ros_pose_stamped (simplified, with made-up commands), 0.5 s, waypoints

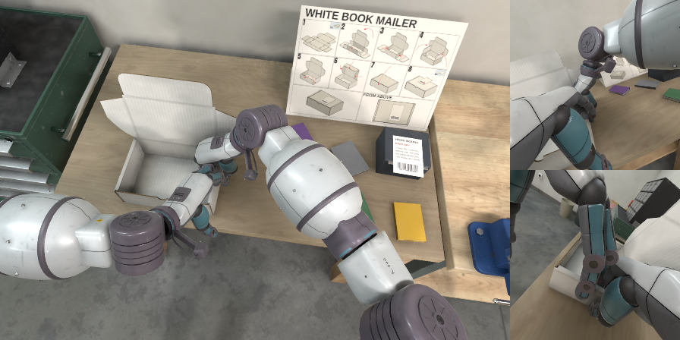R 690 -85 900, -1 -6 -100, 9 99 -6, 5, tips 22 47 151, 29 71 153, 6 74 153. L 575 -105 968, 17 -30 -94, -98 -1 -17, 99, tips 22 2 154, 30 -118 155, 5 -118 155. Base. Camera 302 -221 1698, 46 5 -89, 15 -99 2
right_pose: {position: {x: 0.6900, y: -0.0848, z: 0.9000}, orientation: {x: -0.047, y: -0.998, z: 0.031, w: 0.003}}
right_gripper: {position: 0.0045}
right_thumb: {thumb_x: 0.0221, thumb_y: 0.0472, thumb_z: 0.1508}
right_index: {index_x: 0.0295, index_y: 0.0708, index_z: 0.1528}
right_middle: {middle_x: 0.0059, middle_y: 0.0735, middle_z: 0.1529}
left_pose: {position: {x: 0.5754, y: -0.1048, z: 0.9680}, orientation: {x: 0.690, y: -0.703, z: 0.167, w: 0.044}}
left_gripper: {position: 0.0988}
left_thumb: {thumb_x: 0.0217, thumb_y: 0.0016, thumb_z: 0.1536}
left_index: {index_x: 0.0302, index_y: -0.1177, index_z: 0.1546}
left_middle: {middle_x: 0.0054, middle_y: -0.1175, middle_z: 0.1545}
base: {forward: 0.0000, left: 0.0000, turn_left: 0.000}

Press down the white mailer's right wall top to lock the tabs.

right_pose: {position: {x: 0.6889, y: -0.0834, z: 0.9004}, orientation: {x: -0.048, y: -0.998, z: 0.032, w: 0.003}}
right_gripper: {position: 0.0000}
right_thumb: {thumb_x: 0.0242, thumb_y: 0.0690, thumb_z: 0.1423}
right_index: {index_x: 0.0293, index_y: 0.0551, index_z: 0.1474}
right_middle: {middle_x: 0.0068, middle_y: 0.0619, middle_z: 0.1493}
left_pose: {position: {x: 0.5743, y: -0.1024, z: 0.9684}, orientation: {x: 0.689, y: -0.702, z: 0.171, w: 0.047}}
left_gripper: {position: 0.0987}
left_thumb: {thumb_x: 0.0218, thumb_y: 0.0008, thumb_z: 0.1536}
left_index: {index_x: 0.0301, index_y: -0.1172, index_z: 0.1545}
left_middle: {middle_x: 0.0055, middle_y: -0.1171, middle_z: 0.1545}
base: {forward: -0.0001, left: 0.0001, turn_left: 0.000}
